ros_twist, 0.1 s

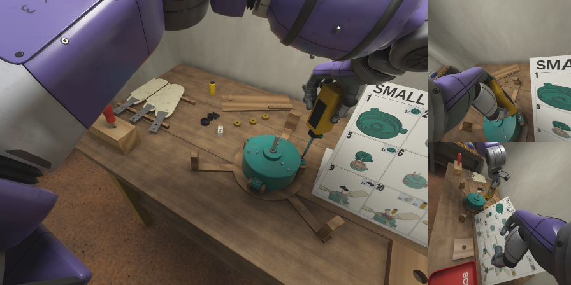R 462 -332 321, 0 0 -100, 61 79 0, 16, tips 17 25 106, 17 69 108, 6 44 74, -10 40 66. L 582 28 223, 6 -4 -100, -69 -72 -1, 36, tips 16 -19 125, 22 -71 126, 4 -70 125, -12 -66 122. Base. Head 32 47. Camera 160 42 492, 58 36 -73, 53 -85 0

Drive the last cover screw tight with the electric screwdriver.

right_twist: {linear: {x: 0.000, y: 0.000, z: 0.000}, angular: {x: 0.00, y: 0.00, z: 0.00}}
right_gripper: {position: 0.016}
right_thumb: {thumb_x: 0.000, thumb_y: 0.000, thumb_z: 0.000}
right_index: {index_x: 0.000, index_y: 0.000, index_z: 0.000}
right_middle: {middle_x: 0.000, middle_y: 0.000, middle_z: 0.000}
right_ring: {ring_x: 0.000, ring_y: 0.000, ring_z: 0.000}
left_twist: {linear: {x: 0.000, y: -0.004, z: -0.001}, angular: {x: 0.01, y: 0.03, z: -1.76}}
left_gripper: {position: 0.021}
left_thumb: {thumb_x: 0.010, thumb_y: -0.020, thumb_z: -0.010}
left_index: {index_x: 0.001, index_y: 0.020, index_z: 0.000}
left_middle: {middle_x: 0.000, middle_y: 0.000, middle_z: 0.000}
left_ring: {ring_x: 0.000, ring_y: 0.000, ring_z: 0.000}
cmd_vel: {linear: {x: 0.000, y: 0.000}, angular: {z: 0.00}}
head: {pan: 0.00, tilt: 0.00}
